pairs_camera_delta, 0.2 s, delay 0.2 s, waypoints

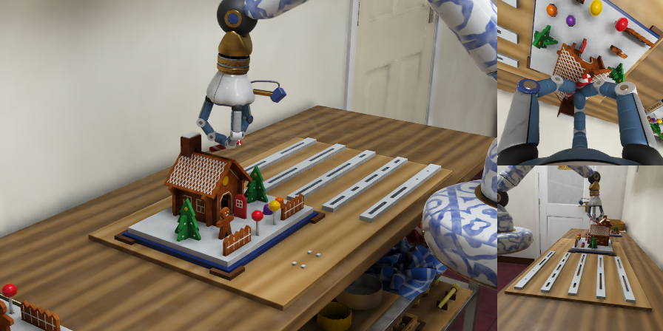R -43 -39 1375, -9 91 39, -64 25 -73, 6, tips 0 -16 133, 6 7 132, -7 3 130. Camera 1397, 1 -94 -34

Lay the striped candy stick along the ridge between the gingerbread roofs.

position x=-15 y=+14 z=+0 rotation rx=+0.0 ry=-4.5 rz=-0.9 grip=-6 thumb thumb_x=+0 thumb_y=+5 thumb_z=-3 index index_x=-3 index_y=-5 index_z=-3 middle middle_x=+1 middle_y=+0 middle_z=-1
